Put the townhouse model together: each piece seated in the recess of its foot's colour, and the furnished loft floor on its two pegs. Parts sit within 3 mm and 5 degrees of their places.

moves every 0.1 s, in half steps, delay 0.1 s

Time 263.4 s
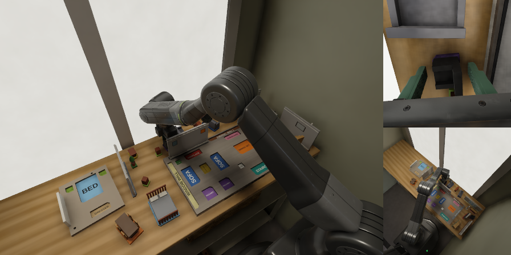C544 R471680406500600500556500417064e521569347

R502498501
hold
hold
hold
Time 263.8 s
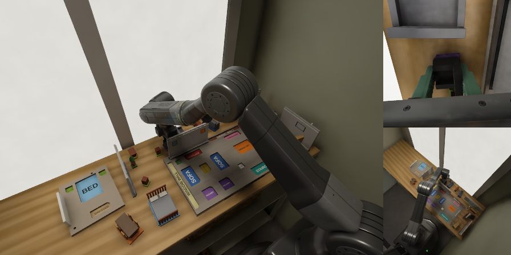C544 R471679406500600500556500417037e521569347

R501500498500500500492
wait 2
R501476498
R501444498
R503408499
R505384496
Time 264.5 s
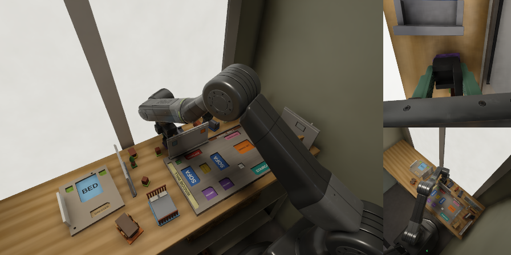C544 R471674406500600500556500417037e522566346

R513374484
R522380467
R539402444498502499500
R555430423
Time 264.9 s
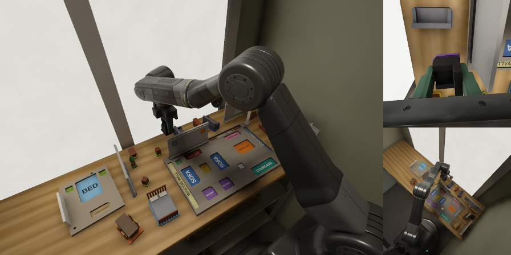C544 R473649403500600501556500417037e530553339

R566470406500504500500
R574502396
R575520393500504500500
R574526395
